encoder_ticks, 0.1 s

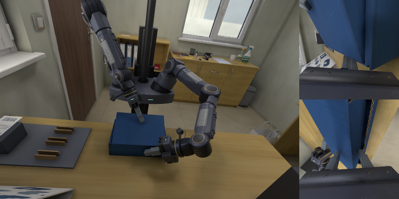R joints -13 34 6 120 -49 0 -36, 463 0 115, 40 48 -78, -88 -2 -47, 51. L joints 25 86 61 48 -26 75 -4, 607 37 48, -19 -83 -53, 11 52 -85, 0. Torso joints 485. Base. Camera 999 -25 560, -85 8 -53, 2 99 12
1899,2437,2112,3412,1486,2046,1635,51,2331,3028,2739,2593,1749,2905,2000,0,485,0,0,2048

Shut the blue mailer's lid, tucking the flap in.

1870,2445,2077,3415,1487,2030,1642,49,2331,3027,2739,2594,1749,2904,2001,0,484,0,0,2048
